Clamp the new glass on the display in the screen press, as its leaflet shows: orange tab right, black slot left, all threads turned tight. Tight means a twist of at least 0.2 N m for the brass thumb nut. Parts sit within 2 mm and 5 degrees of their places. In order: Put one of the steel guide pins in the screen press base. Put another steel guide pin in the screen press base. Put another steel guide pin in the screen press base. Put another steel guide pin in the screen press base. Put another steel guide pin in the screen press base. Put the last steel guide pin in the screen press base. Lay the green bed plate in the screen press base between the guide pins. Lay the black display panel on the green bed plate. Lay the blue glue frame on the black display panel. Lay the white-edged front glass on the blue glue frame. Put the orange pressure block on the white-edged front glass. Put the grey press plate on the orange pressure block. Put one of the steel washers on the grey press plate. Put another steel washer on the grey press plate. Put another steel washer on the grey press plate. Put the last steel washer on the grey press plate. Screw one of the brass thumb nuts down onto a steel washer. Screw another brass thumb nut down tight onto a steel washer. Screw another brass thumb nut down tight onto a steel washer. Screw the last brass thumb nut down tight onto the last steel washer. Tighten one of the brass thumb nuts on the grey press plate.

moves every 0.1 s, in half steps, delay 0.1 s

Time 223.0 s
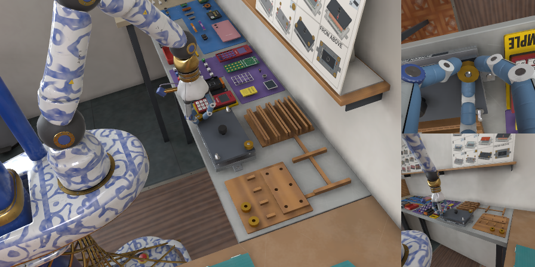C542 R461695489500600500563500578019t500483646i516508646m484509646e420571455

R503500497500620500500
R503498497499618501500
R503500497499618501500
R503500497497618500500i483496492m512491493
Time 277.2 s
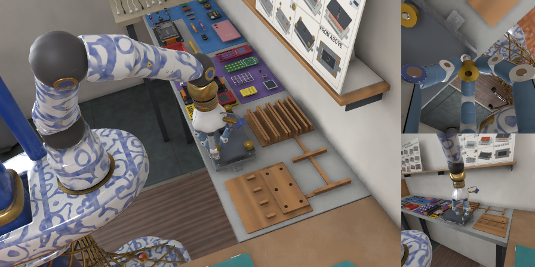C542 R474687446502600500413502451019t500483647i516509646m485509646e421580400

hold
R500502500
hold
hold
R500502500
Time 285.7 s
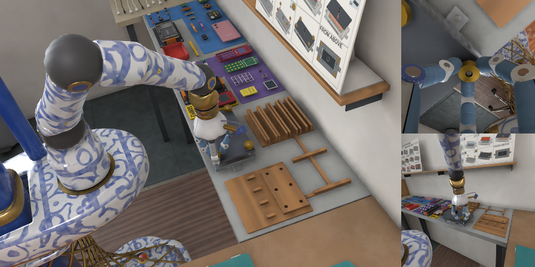C542 R474694447502600501410502456020t500483646i517509646m484509646e426582401

R501500499500614500500i489495495
R501498499500618500500t500508496i487495494m510493495
R499498499500620500500t500509496i486494494m511492494
R499498499500620500500t500510496i485494493m512492494
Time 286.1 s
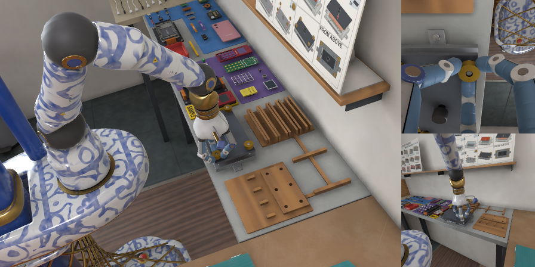C542 R474694447502600500411502546020t500483645i517509646m484509646e425576412

R500498500500620500500
R500500500500620500500t500510495i486494493
R500500500500620500500
R500498500500618500500e497492530
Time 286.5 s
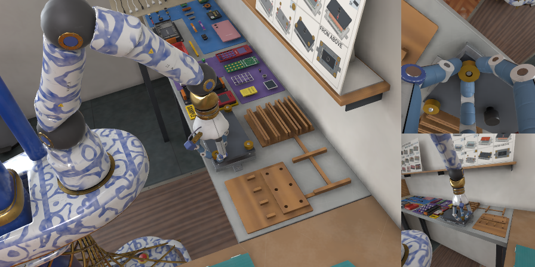C542 R474694447502600499468501595019t500483646i516509646m484508646e424573419

R500498500500618500500
R500500500500618500500
R500500503500618500500
R501498501500618500500
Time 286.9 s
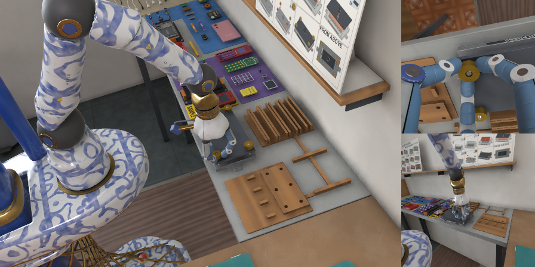C542 R474694446501600499552500585019t500483646i516509646m484508646e423571426

R501500501500620500500
R501500501500618500500
R501498501500620500500
R501500501500620500500
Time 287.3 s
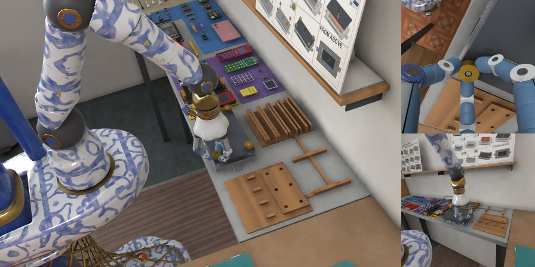C542 R474694447500600500599500514019t500483646i516509645m484508646e423571432

R501500501500618500500e499498516
R501498501500618500500
R501500501500618500500
R501500501499618499500
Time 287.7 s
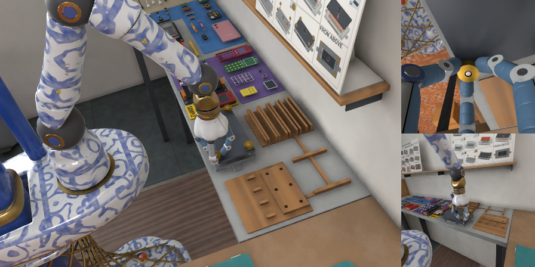C542 R474694447499600501574501433020t500483646i516509645m483508646e422570436

R503498500499620499500
R503498500499620499500t500511495i487494494m514495493
R501500499500620500500
R501498499500620500500
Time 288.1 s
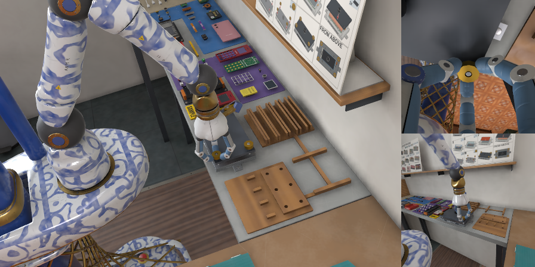C542 R474695447500600501495501400020t500483645i516509646m483508646e421570441

R501498499499618499500e495500517
R501500499499610499500t500508496i490495495m510495495
R501498499499568499500t500502499i496498499m503498499
R501498499500516500500t500499500i501500500m499500500
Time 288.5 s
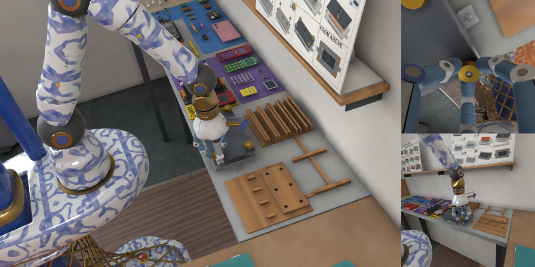C542 R474695447502600501425502434020t500484645i516510646m484509646e421570445

R500500497500452500500t500498500i501501500m499500500
R501500499500406500500t500498500i501501500m499501500
R500500500500386500500t500498500i502501500m499501500
R500500500500382500500t500498500m499502500
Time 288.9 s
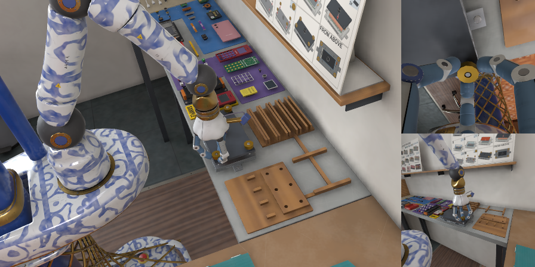C542 R474694447501600501457501410025t500481646i517511646m481510647e421570444

R500500500500380503500
R500500500500380503500
R500500500501380501500t500498500i501500500
R499500499501382499500m499500500
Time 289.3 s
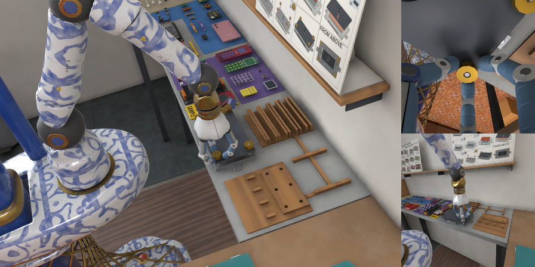C542 R474695447500600501543501410028t500479646i519512646m480511647e422570440

R499500499500382500500i501500500
R499500501500382500500t500499501i501500500m499501500e505502472
R499500501501382501500
R499500499501382501500
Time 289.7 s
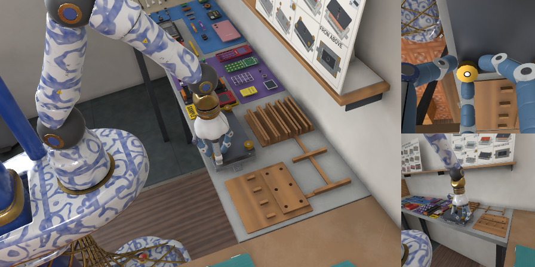C542 R474694447500600500597500475030t500477646i520511646m479512647e422570435

R500500500500382500500t500499500
R501500501500382500500
R500500500500382500500
R500500500500380500500
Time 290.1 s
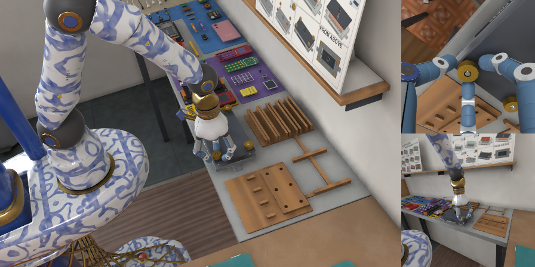C542 R474695447500600499581500558031t500476647i520511646m479512647e423571430

R500500500500382500500
R500500500500382500500
R500498500500382500500e502510463
R500498500500382500500
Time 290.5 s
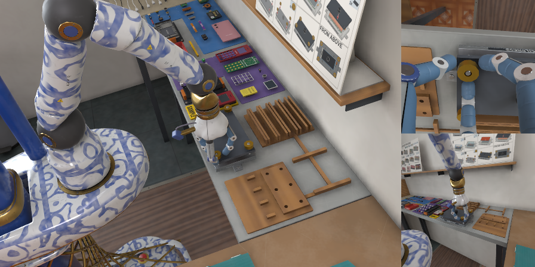C542 R474695447501600499507501600032t500476647i520511646m479512647e423572425

R500500500500382500500
R500500500500382500500
R500500500500382500500
R500500500500382500500
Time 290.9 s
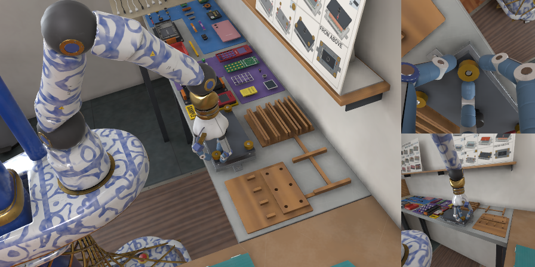C542 R474694447502600500429502570032t500476647i520511646m479512647e424574416

R500500500500380500500
R500500500500382500500t500503500i498499500m503498500e508526450
R500500500500382500500t500505500i496498500m505497500
R500500500500390500500t500505500
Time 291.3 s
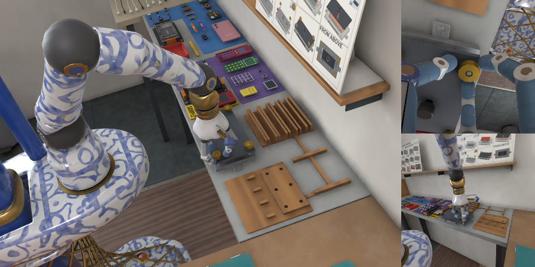C542 R474694447502600500401502490029t500477647i519511646m480511647e426579407

R500500500500430500500t500505500i496498500m505497500
Rt500505500i496498500m505497500
R500500500500496500500t500503498i496497498m506497497
Rt500506496i491494495m511495494
